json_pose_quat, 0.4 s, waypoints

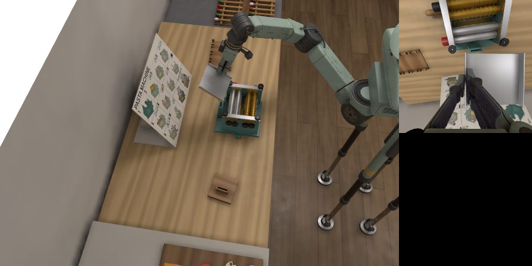R 805 -51 253, 25 2 -97, 12 99 5, 2. Base. Camera 704 968 1387, 11 -52 -85, -99 -17 -2
{"arm": {"position": [0.805, -0.051, 0.253], "rotation": [0.127, 0.063, 0.990, 0.020], "gripper": 0.002}, "base": [0.000, 0.000, 0.000]}

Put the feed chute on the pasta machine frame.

{"arm": {"position": [0.809, -0.064, 0.203], "rotation": [0.139, -0.002, 0.990, 0.024], "gripper": 0.000}, "base": [0.000, 0.000, 0.001]}
